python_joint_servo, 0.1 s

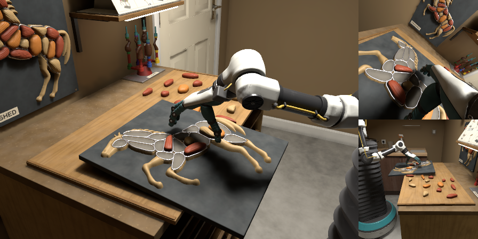R joints -4 12 113 -12 -74 36, 420 -341 67, 8 -5 -100, 85 -52 9, 96, tips 15 -21 118, 21 115 118, 4 115 120, -12 116 116, -28 113 96. Torso joints 443. Base. Camera 471 340 471, -1 -88 -47, -100 2 -1
arm.servo_j([-0.075, 0.211, 1.976, -0.209, -1.286, 0.627])
arm.gripper.move(0.096)
arm.move_thumb(0.015, -0.021, 0.118)
arm.move_index(0.021, 0.115, 0.118)
arm.move_middle(0.004, 0.115, 0.120)
arm.move_ring(-0.012, 0.116, 0.116)
arm.move_little(-0.028, 0.113, 0.096)
torso.move(0.443)
base.move(0.000, 0.000, 0.000)

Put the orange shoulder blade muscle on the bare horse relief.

arm.servo_j([-0.086, 0.200, 1.934, -0.224, -1.233, 0.637])
arm.move_thumb(0.015, -0.022, 0.117)
